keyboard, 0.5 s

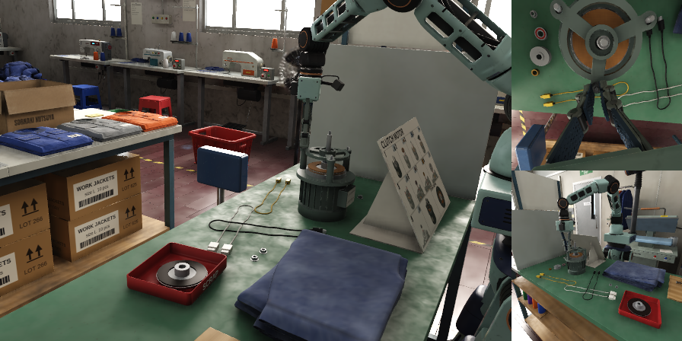R 159 310 1275, -1 100 0, -17 0 -99, 12. Base. Camera 520, 1 31 95, 100 -5 0

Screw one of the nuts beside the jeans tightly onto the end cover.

> a1 r1 q35 z16
